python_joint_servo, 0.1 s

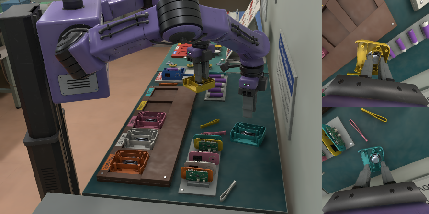R joints 117 31 44 89 97 74 -124, 553 -195 92, -1 0 -100, 57 82 0, 32. L joints 99 33 76 105 -58 -95 31, 468 81 108, 2 0 -100, 93 38 1, 20. Torso joints 727. Base. Camera 171 -1154 618, 10 89 -44, 99 -14 -6
right.servo_j([2.048, 0.538, 0.776, 1.551, 1.686, 1.291, -2.165])
right.gripper.move(0.032)
left.servo_j([1.725, 0.583, 1.329, 1.833, -1.004, -1.651, 0.544])
left.gripper.move(0.020)
torso.move(0.727)
base.move(0.000, 0.000, 0.000)

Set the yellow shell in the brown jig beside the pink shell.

right.servo_j([2.049, 0.539, 0.776, 1.552, 1.685, 1.291, -2.164])
left.servo_j([1.843, 0.634, 1.233, 2.147, -1.023, -1.561, 1.178])
left.gripper.move(0.000)
